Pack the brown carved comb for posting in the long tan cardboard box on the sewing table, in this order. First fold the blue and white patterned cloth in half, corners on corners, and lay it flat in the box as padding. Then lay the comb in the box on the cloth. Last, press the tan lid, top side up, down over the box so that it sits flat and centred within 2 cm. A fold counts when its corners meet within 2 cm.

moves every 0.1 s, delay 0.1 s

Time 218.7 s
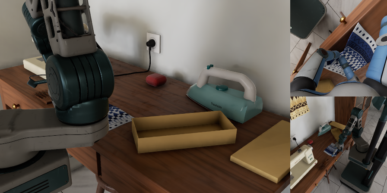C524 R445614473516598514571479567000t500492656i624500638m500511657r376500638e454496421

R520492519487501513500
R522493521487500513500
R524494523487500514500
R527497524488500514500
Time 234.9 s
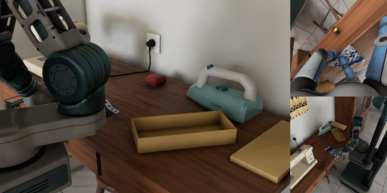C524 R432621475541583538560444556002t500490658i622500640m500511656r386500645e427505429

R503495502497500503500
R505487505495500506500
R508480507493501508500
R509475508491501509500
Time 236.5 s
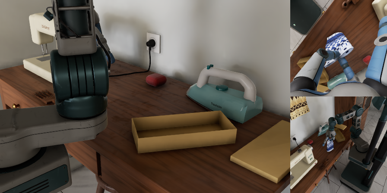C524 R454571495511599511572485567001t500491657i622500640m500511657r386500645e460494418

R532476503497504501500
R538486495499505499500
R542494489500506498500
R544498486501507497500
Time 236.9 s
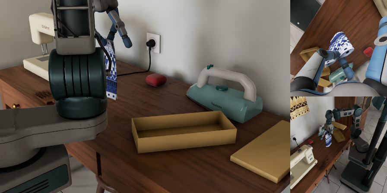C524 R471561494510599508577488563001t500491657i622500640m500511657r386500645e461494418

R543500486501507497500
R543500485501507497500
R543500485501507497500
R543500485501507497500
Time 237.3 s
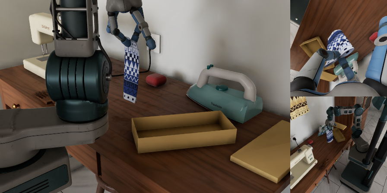C524 R488561488514599508582484555001t500491657i622500640m500511657r386500645e463494415

R543500486501507497500
R543500486501507498500
R543499485501507498500
R543499485501507497500
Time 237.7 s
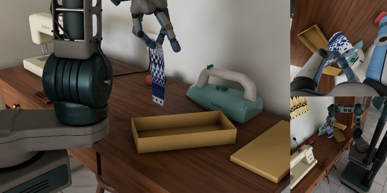C524 R507561482517598508587481546001t500491657i622500640m500511657r386500645e465494413

R543499485501506497500
R543500486501506497500
R544500485502507497500
R543499486502507497500e515505501
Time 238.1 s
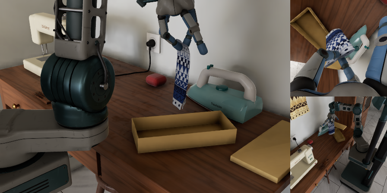C524 R526560475521597507590477538001t500491657i622500640m500511657r386500645e469495413

R543499486501506497500
R543499485501506497500
R543499486501507497500
R543499485501507497500
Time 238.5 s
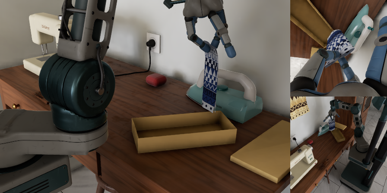C524 R545560469525596507592474529001t500491657i622500640m500511657r386500645e476497414

R542500486501507497500
R540500487501506497500
R533499489501505498500
R524499492501504498500
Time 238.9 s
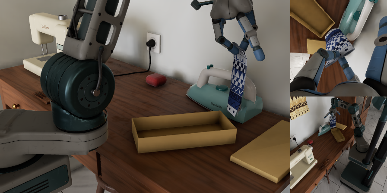C524 R562560462529596506594471519001t500491657i622500640m500511657r386500645e485500418

R513500496
R504500499
hold
hold
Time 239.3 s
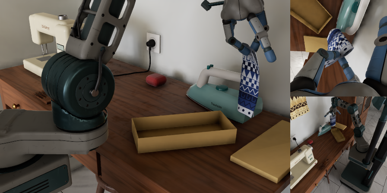C524 R567560461530595505594469517001t500491657i622500640m500511657r386500645e488502419

hold
hold
hold
hold
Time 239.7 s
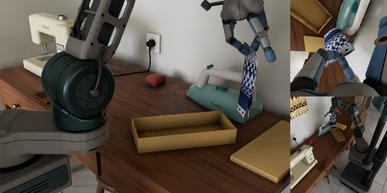C524 R567560461530595505594469517001t500491657i622500640m500511657r386500645e488502419

hold
hold
hold
hold
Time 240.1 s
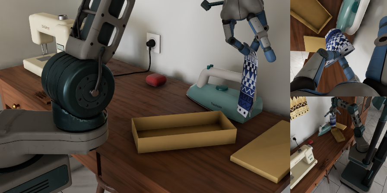C524 R567560461530595505594469517001t500491657i622500640m500511657r386500645e488502419

hold
hold
hold
hold
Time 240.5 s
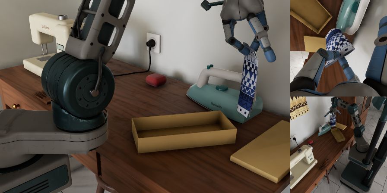C524 R567560461530595505594469517001t500491657i622500640m500511657r386500645e488502419

hold
hold
hold
hold
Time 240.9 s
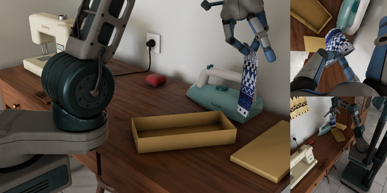C524 R567560461530595505594469517001t500491657i622500640m500511657r386500645e488502419

R498509498
R495518495
R488522493
R481521493500501500500
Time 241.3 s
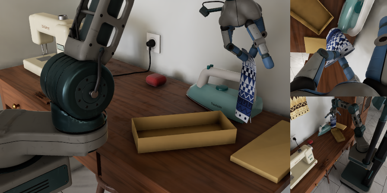C524 R566565459530595505594469516001t500491657i622500640m500511657r386500645e487502417

R473516493
R468512493
R467511493500500502500
R468513495500500503500
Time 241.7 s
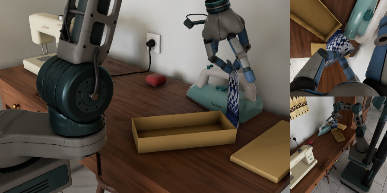C524 R554572456531595505594469516001t500491657i622500640m500511657r386500645e480498410

R469515495500500503500
R469516494499500504500
R470518495499500504500
R472520496499499505500e495500490
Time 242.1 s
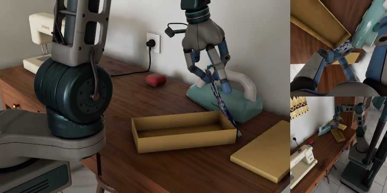C524 R540578454527596504595473516001t500491657i622500640m500511657r386500645e474496404

R474523495499500505500
R476525495499500506500
R478526498499500506500
R479527497499500506500
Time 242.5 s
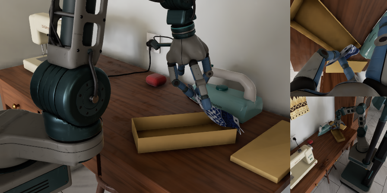C524 R529589453520598503597480516001t500491657i622500640m500511657r386500645e472496402

R479527497500500506500
R479526497500499506500
R481524497499499505500
R483523498499500505500
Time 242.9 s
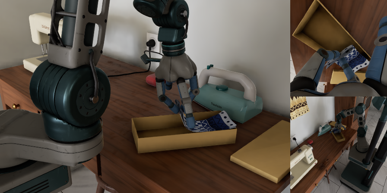C524 R520600451512599502598488517001t500491657i622500640m500511657r386500645e473496403

R484523498499500506500
R484522497499500505500
R484518498500500504500
R482514498500500503500
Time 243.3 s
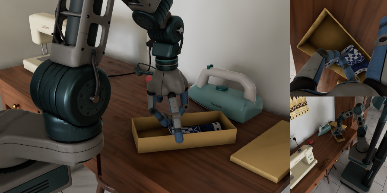C524 R512610450504600500598496517001t500491657i622500640m500511657r386500645e475498407

R483511497500500503500
R483510497
R484509497500500502500
R486507498
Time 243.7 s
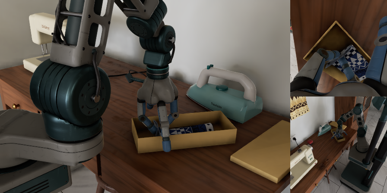C524 R505615449501600500599499517001t500491657i622500640m500511657r386500645e475498408

R492504499
R497501499
hold
hold
R500500500t500495500m500506500
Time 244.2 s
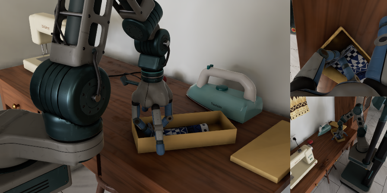C524 R502617449500600500599500517001t500491657i622500640m500511657r386500645e475498408

hold
Rm500506500
Rm500506500
Rm500506499
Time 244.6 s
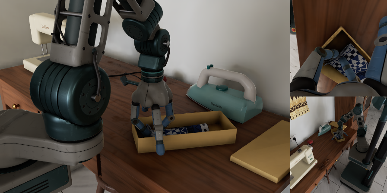C524 R502617449500600500599500517012t500487657i622500640m500517656r386500645e475498408

Rm500506499
Rm500507499
Rm500509501
Rm500510501
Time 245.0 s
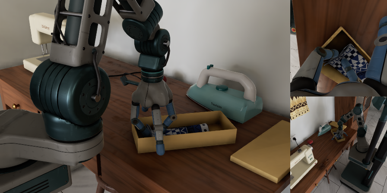C524 R502617449500600500599500517019t500487657i622500640m500524655r386500645e475498408

Rm500511501
Rm500510501
hold
R500498500
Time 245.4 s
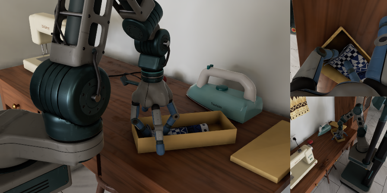C524 R502617449500600500599500517031t500487657i622500640m500536657r386500645e475498408

R501490500
R502480500
R502472500
R502468501
